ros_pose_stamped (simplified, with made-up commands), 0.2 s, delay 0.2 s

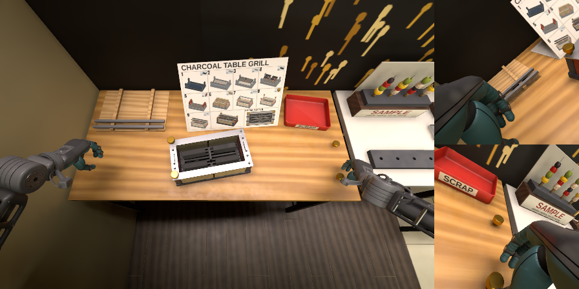R 438 -503 51, 2 -1 -100, 90 -44 3, 38, tips 15 20 125, 24 74 125, 6 73 126, -10 40 66. L 436 411 193, 0 0 -100, -99 16 0, 24, tips 15 -27 124, 24 -67 125, 6 -66 125, -10 -40 66. Base. Head 1 66. Camera 219 1 825, 40 0 -91, 1 -100 0
right_pose: {position: {x: 0.4376, y: -0.5028, z: 0.0514}, orientation: {x: 0.848, y: 0.531, z: 0.007, w: 0.011}}
right_gripper: {position: 0.0384}
right_thumb: {thumb_x: 0.0150, thumb_y: 0.0201, thumb_z: 0.1248}
right_index: {index_x: 0.0241, index_y: 0.0735, index_z: 0.1253}
right_middle: {middle_x: 0.0063, middle_y: 0.0735, middle_z: 0.1256}
right_ring: {ring_x: -0.0098, ring_y: 0.0398, ring_z: 0.0663}
left_pose: {position: {x: 0.4360, y: 0.4108, z: 0.1934}, orientation: {x: -0.648, y: 0.762, z: -0.002, w: 0.001}}
left_gripper: {position: 0.0242}
left_thumb: {thumb_x: 0.0151, thumb_y: -0.0273, thumb_z: 0.1238}
left_index: {index_x: 0.0243, index_y: -0.0665, index_z: 0.1248}
left_middle: {middle_x: 0.0060, middle_y: -0.0665, middle_z: 0.1250}
left_ring: {ring_x: -0.0098, ring_y: -0.0400, ring_z: 0.0660}
base: {forward: 0.0000, left: 0.0000, turn_left: 0.000}
head: {pan: 0.011, tilt: 1.154}

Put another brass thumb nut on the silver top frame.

right_pose: {position: {x: 0.4381, y: -0.5021, z: 0.0432}, orientation: {x: 0.892, y: 0.453, z: 0.006, w: 0.012}}
right_thumb: {thumb_x: 0.0152, thumb_y: 0.0202, thumb_z: 0.1248}
right_index: {index_x: 0.0242, index_y: 0.0739, index_z: 0.1253}
right_middle: {middle_x: 0.0062, middle_y: 0.0734, middle_z: 0.1256}
right_ring: {ring_x: -0.0098, ring_y: 0.0397, ring_z: 0.0663}
left_pose: {position: {x: 0.4361, y: 0.4109, z: 0.1934}, orientation: {x: -0.648, y: 0.762, z: -0.002, w: 0.001}}
left_thumb: {thumb_x: 0.0149, thumb_y: -0.0280, thumb_z: 0.1240}
left_ring: {ring_x: -0.0099, ring_y: -0.0400, ring_z: 0.0661}
base: {forward: 0.0001, left: 0.0000, turn_left: 0.000}
head: {pan: 0.013, tilt: 1.154}
